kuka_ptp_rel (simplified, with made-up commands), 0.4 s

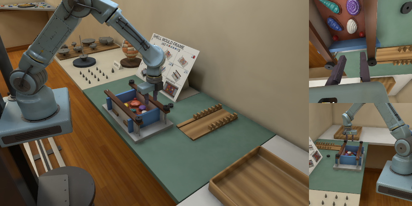R joints 22 37 2 99 -15 52 37, 552 -188 145, 0 1 -100, 94 33 0, 36. Torso joints 510. Base. Camera 265 -961 657, 29 78 -55, 94 -35 0

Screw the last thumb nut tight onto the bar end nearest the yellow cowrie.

PTP_REL {A1 3.28, A2 2.31, A3 9.71, A4 -3.80, A5 -9.60, A6 2.75, A7 -27.75}
